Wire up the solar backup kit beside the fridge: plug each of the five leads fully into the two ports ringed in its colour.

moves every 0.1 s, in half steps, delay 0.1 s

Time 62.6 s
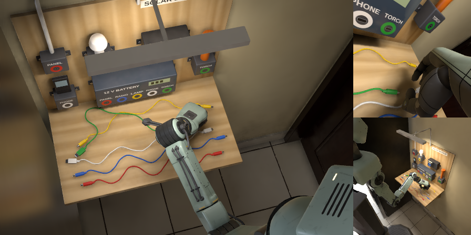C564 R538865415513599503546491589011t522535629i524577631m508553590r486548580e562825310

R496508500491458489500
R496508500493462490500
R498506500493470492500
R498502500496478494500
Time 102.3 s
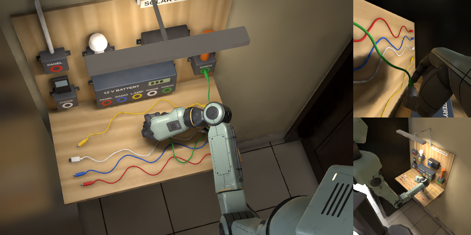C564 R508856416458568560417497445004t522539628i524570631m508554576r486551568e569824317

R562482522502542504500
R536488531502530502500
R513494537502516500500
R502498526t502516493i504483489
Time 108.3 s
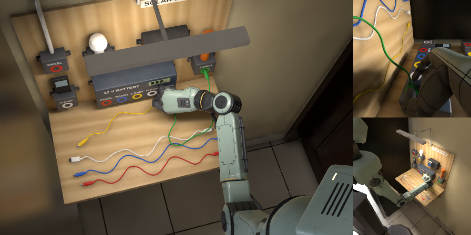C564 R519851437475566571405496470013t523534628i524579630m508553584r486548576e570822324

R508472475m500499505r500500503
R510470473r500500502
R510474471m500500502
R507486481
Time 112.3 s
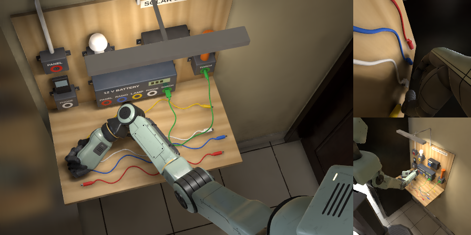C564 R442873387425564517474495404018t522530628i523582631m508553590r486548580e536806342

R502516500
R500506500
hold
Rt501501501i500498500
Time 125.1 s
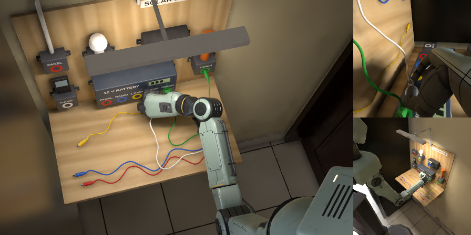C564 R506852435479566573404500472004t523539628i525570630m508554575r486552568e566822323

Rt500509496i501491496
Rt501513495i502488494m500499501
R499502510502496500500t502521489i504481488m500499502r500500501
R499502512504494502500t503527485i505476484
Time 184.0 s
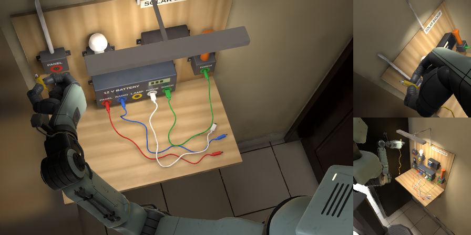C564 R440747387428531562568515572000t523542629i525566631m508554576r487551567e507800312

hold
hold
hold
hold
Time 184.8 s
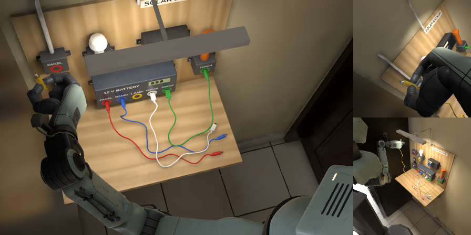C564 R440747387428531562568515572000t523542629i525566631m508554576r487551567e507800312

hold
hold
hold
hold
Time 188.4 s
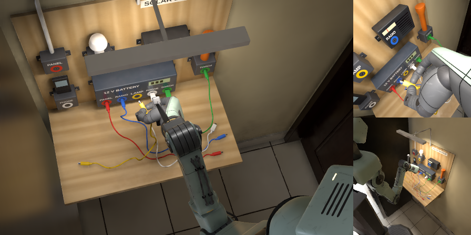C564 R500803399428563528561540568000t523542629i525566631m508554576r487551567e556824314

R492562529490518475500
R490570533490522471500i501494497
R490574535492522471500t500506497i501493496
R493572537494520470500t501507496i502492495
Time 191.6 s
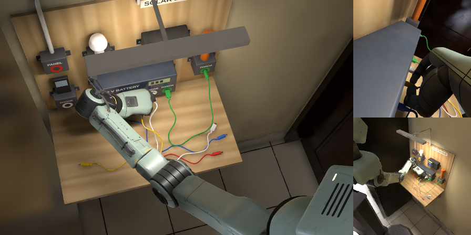C564 R496854429511596524597484520000t523542629i525566631m508554576r487551567e521795343

R497500508t500506497i501493496
Rt501507497i501492496
Rt502508496i502491495
Rt502509496i502490494
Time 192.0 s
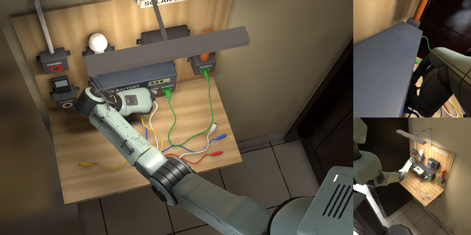C564 R496854429511596524597484520000t521542629i525566632m508554576r487551567e520795344

Rt502510495i502489493
Rt503514493i503485491m500500501r500500501
R496500506t505523487i505478484m500500502r500500502
R497500510t505527483i506474480m500500501r500500501
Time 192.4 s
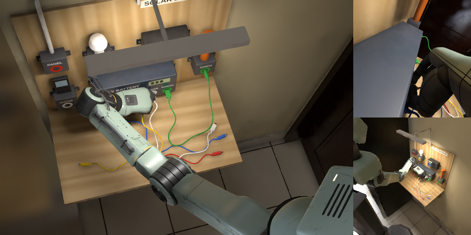C564 R496854430511596524597484520000t521543629i525566632m508554576r487551568e520794344

R497500512t506527483
R497500514t506528482i507473479m500500499
R497500514
R495500516
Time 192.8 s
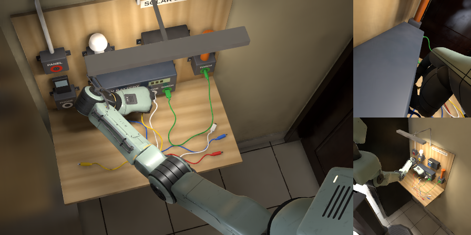C564 R496854430511596524597484520000t520544629i525566632m508554576r487551568e520793345

R495500518
R495500518
hold
hold
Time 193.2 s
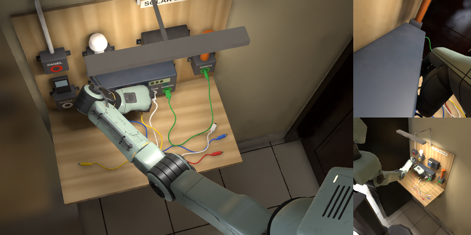C564 R495854431511596524597484520000t520544629i525566632m508554576r487551568e519792346

R499500508
R498500504t505521487i505478485
R500500502t502508497i502492496
Rt500499500i500500501
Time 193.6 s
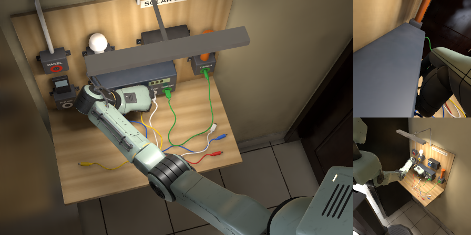C564 R495854431511596525597484520000t520544629i525566632m508554576r487551568e519792346

Ri500501500
R498500504
Rt500499500i500501500
Rt500496500i499503500
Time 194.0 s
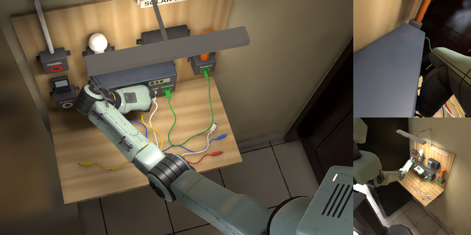C564 R495854432511596525597484520000t519543629i525568632m508554576r487551568e519792346

Rt502493500i499507499m500499504r500499503
Rt503493500i499507498m500500507r500499506
Rt504493501i500503499m500500507r500499506
Rt504493501m500500507r500499507
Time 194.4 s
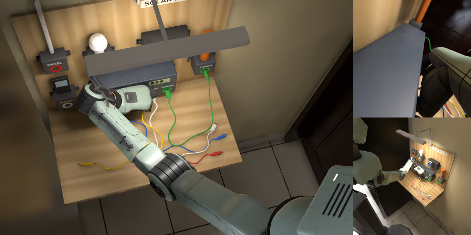C564 R496854432511596524597484520004t520540627i524574631m508553581r487550572e519792346

R495502492502500502500t504494501i500498500m500499506r500499505
R497504484506500504500t505494502m500499505r500499505
R498504476508498503500t504494502
R498504470510498503500t501494502m500500502
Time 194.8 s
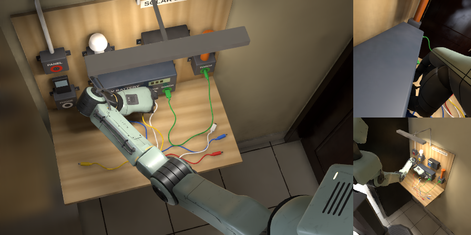C564 R497854430510596526597484520005t526539628i524573631m508552588r487549579e521795344

R498502470510498501500
R498502476t496493501i500498500
R497504490502498500500t496497500i500499500
Rt497506498i501493497m500500498r500500498
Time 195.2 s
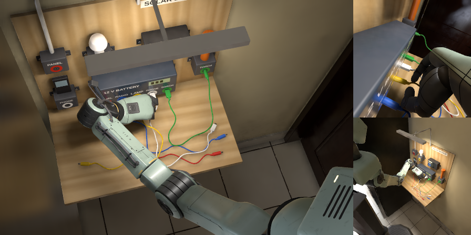C564 R497854425508595531597484521008t525536629i524572631m508552589r487549580e524802337

R498504500t500516493i503485491m500500496r500500496
Rt502525487i505478485
Rt503523487i505479486m500500496r500500496
Rt503521489i504481489m500500496r500500497
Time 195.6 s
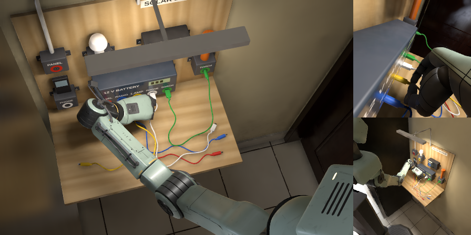C564 R496855425508595531596485521000t523545625i525564627m508552585r487549576e524802337

Rm500500496r500500497
Rt502519490i504482489m500500496r500501497
R500502504t502517491i504484491m500500496r500501497
R499502508t502518490i504483490r500501497
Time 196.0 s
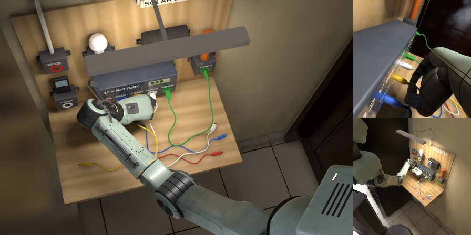C564 R496855425508595531596484521000t523546627i525564629m508553581r487550572e524802337

R497500510t503524486i505478485m500500497r500501497
R497500514t504525484i506476483m500501497r500501497
R495500516t504526483
R495500518i506475481r500501498
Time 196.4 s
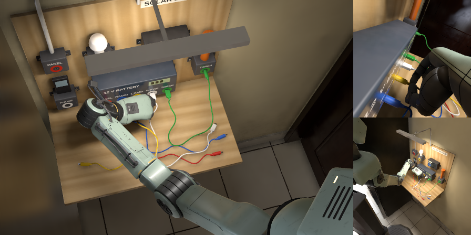C564 R496855426509595531596484521000t522547628i525564630m508553577r487551568e524802338

R494500523m500501499
R494500525i506474481
R492500527
R492500529
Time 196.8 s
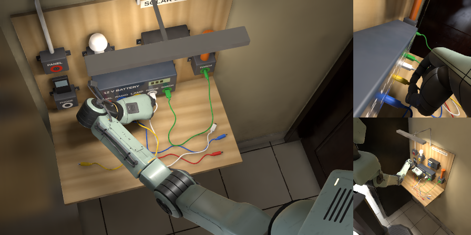C564 R496855426509595531596484521000t522547628i525564630m508554575r487552567e524801338

R492500529t505526483
hold
hold
R495500516
R498500506r500500501
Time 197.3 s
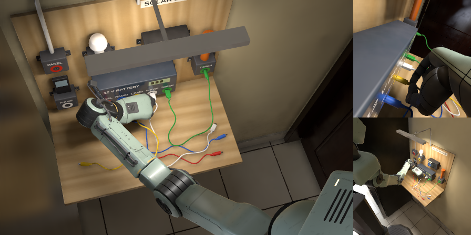C564 R496854426509595531596484521000t522547628i525564631m508554575r487552567e524801338

R500502504t504519488i505481486m500499503r500499503
Rt501505496i501496495m500499507r500497507
Rt500494500i499507499m500497510r500499508
Rt501493501i499509500m500499506r500499507
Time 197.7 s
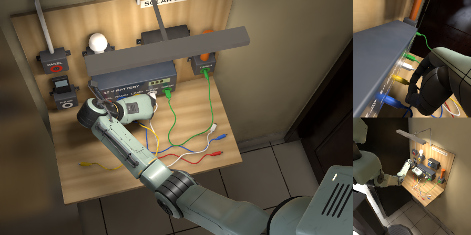C564 R496855426508595531596484521000t522547628i525565630m509553580r487549572e524802337

Rt501492501i499509501r500499506
Rt500496501i499505501m499500503r500499504
Ri500501500m499500505r500499503
Ri500499500
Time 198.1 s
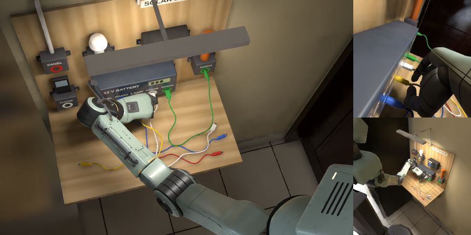C564 R496855426508595531596484521004t522540629i524574631m508552587r487549579e524802338

R500500496
R502500494t500497500i500501500
R501498490t500494500i500503500
R503494484t500494500
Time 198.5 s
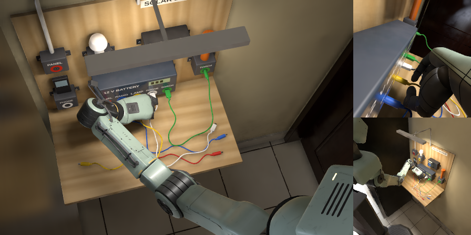C564 R497854425508595531597485521006t523538629i524575631m508552589r487548580e525803337

R503486482t500494500
R501480484t500497500
R501478482t500501500
R503482480
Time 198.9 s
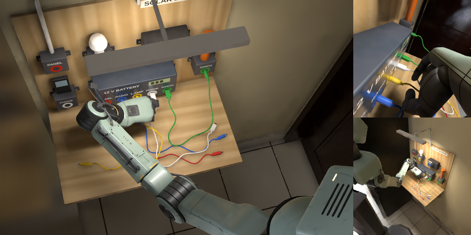C564 R497851422508595531596485521012t522533629i524577631m508552589r487548580e526805334

R503490486
Rt500501500
hold
hold
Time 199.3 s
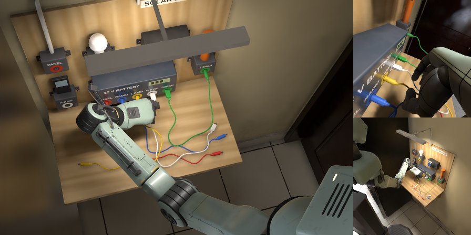C564 R497849419508595531596484521010t522535629i524577631m508552589r487548580e527806332

R491478481504496502500
R479458459508490503500
R460458443511484507500
R443470434509478509500
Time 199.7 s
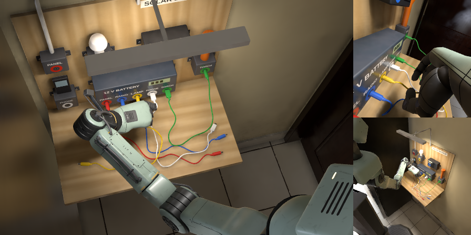C564 R492842412503593536595486528010t522535629i524577631m508552589r487548580e528810326

R436492440503470508500
R439514454496462504500
R454526471492454503500
R467530482490450501500
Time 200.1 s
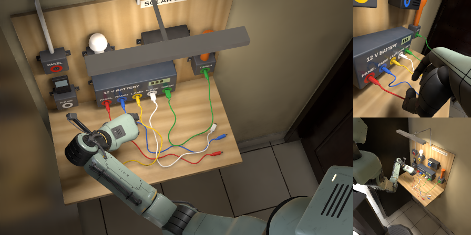C564 R478844401489594534584491554010t522535629i524577631m508552589r487548580e531815317

R469528480492450501500
R460526473496450500500
R453530465498450500500
R451532463498450500500
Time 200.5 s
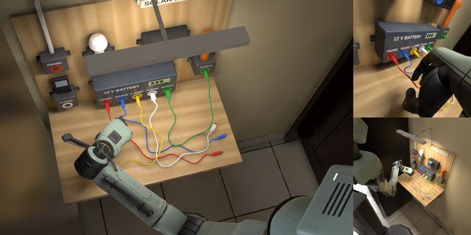C564 R471849396480595525561493579010t522535629i524577631m508552589r487548580e537819312

R455528465498450502500
R460524467498450502500
R466524468498452502500
R470526472498458502500
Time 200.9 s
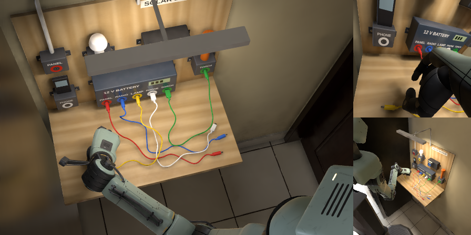C564 R460856387472595512523494597010t522535629i524577631m508552589r487548580e545823306

R481534481500470502500
R491540489500484502500
R496526496
R500508500
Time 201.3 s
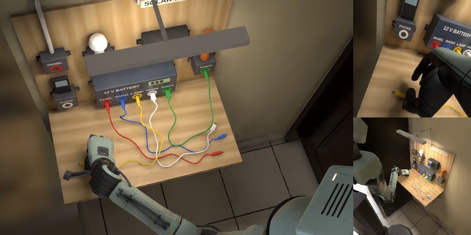C564 R456863383470595508508494599010t522535629i524577631m508552589r487548580e548824305

hold
hold
R498512500500496500500
R494524500500492500500
R492534501500490500500
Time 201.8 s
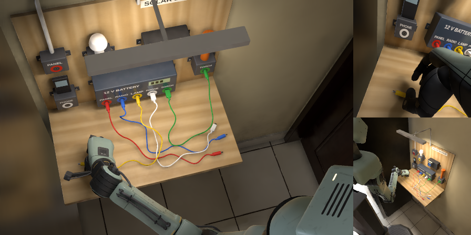C564 R456865383469595507506494600010t522535629i524577631m508552589r487548580e549824305

R492542501500490500500
R494546500500492500500
R496544500500494500500
R498530500
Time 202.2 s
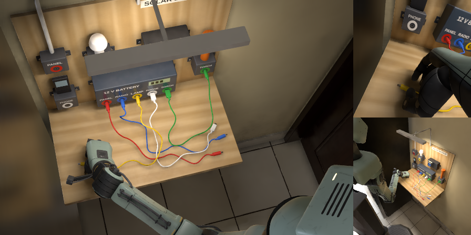C564 R454874384469595505500495600010t522535629i524577631m508552589r487548580e549824305

R500516500
hold
hold
Rt500501500i500498499
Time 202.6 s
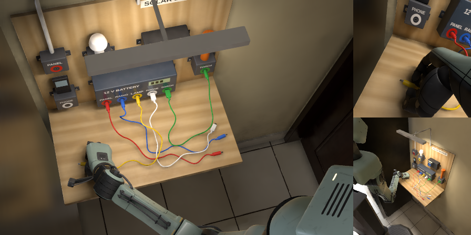C564 R454877384469595505499495600010t523536628i524577631m508552589r487548580e549824305

R500502500t499504500i500495500
Ri500495500
Ri500495500
Rt500502501i501495500
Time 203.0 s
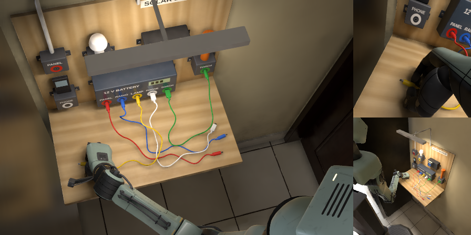C564 R454877383469595505499495600004t522539628i524572631m508552589r487548580e549824305

R500502500i501495500
Rt500502500i501495500
Rt500504500i500495500
Rt500499500i500499500
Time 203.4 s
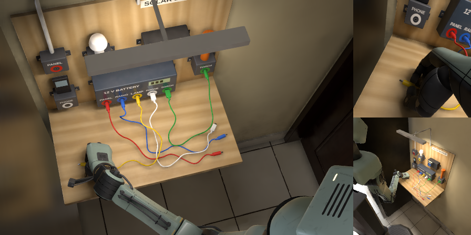C564 R454877383469595505499495600000t522541629i525567631m508552589r487548580e549824305

Rt500503498i500497497m500500499r500500499
Rt501507496i502493495m500500496r500500496
Rt501510495i502491494
R500500500t501509496m500500496r500500496
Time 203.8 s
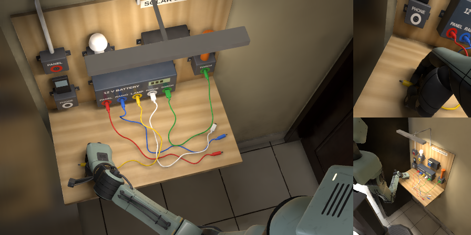C564 R454878383469595505499495600000t522542628i526566630m508552586r487548577e549824305

R500494500t501508497i501492496m501500496r500500497
R500488500t500505499i500495498r500500497
R500480500t500504499i500496499m500500496r500500497
R500474500m500500496r500501497
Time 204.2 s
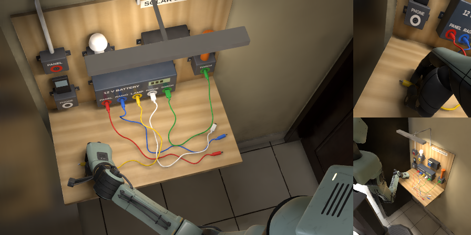C564 R454876383469595505499495600000t522542628i525566630m508552582r487548574e549824305

R500468500r500501497
R498464500m500500496r500501497
R500476500
Rm500501498r500501498
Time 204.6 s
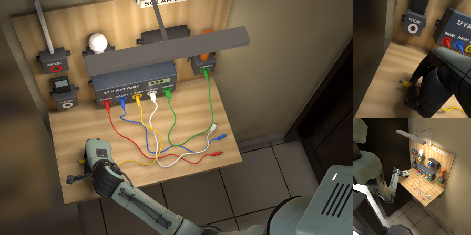C564 R454869383469595505499494600000t522542628i525566631m508552577r487549569e549824305

hold
hold
R501476508493508509500m500501499r500502499
R503454514483518517500
R505452520477526522500t501505498i501495497
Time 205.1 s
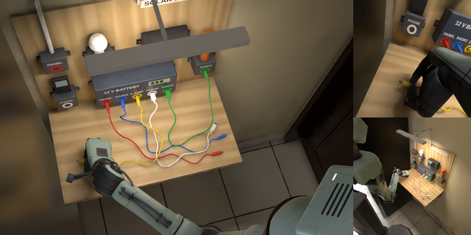C564 R454865384465594503504499600000t522542628i525566631m508554576r487551568e549824306

R508460522472530526500t501504499i501496498
R506464524470530528500
R508466524470530528500
R510464523470530528500t501504498
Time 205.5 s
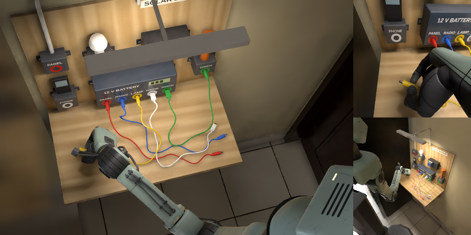C564 R455857388448585494522519596000t522542629i525566631m508554575r487552567e548823309

R510460523470530528500
R510456523470530528500
R514456523468528526500
R516454523468528526500i501495497
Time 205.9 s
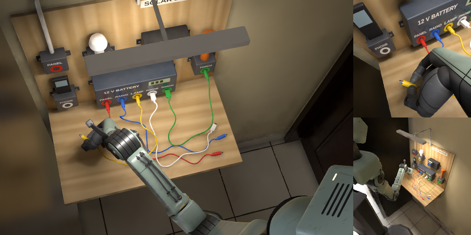C564 R456846394427567491536550579000t522542628i525566631m508554575r487552567e548821316

R516450523468528526500i501496497
R518446521466526527500i501495497
R521444519466526527500t501505498i501494497
R525440518464526527500t501507497
